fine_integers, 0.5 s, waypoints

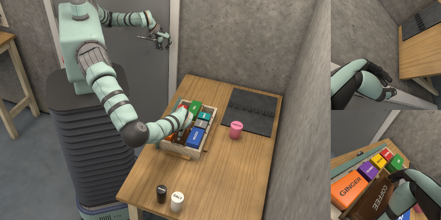R 366 -271 81, -5 1 -100, 59 81 -2, 81, tips 13 -20 98, 18 97 99, 4 97 101. L 409 237 219, 0 0 -100, -100 0 0, 13, tips 13 -26 105, 18 -52 106, 3 -52 105. Base. Camera 24 -1218 1136, 19 71 -68, 97 -25 1
36633,-27120,8055,-9579,-29427,88,8060,1315,-2028,9827,1824,9721,9923,375,9672,10090,40900,23672,21937,-22205,22200,36,1340,1320,-2599,10472,1806,-5204,10573,312,-5195,10509,0,0,0

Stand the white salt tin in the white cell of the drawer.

33628,-34601,11055,-11212,-28972,-5,8060,1319,-761,10364,1734,8881,10410,377,8679,10476,40901,23728,21931,-22206,22200,27,1356,1324,-2608,10472,1799,-5130,10574,313,-5199,10506,28,-13,-2
